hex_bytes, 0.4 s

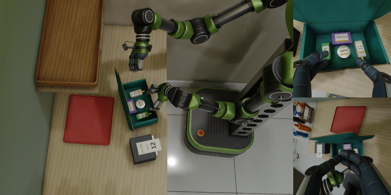R 20 1308 650, -24 87 -43, -31 35 88, 0, tips 0 -7 142, 12 3 146, -12 3 146. L 102 1530 585, -58 81 -6, -10 0 99, 64, tips 0 41 145, 12 -40 146, -12 -40 147. Base. Camera 2468, 5 93 36, 100 -6 0

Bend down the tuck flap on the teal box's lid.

9A76209578E67097ADFFC8008577C88007B07D38007AF7D37C770F8BA8008008007EA800800800800800800800800800800800800
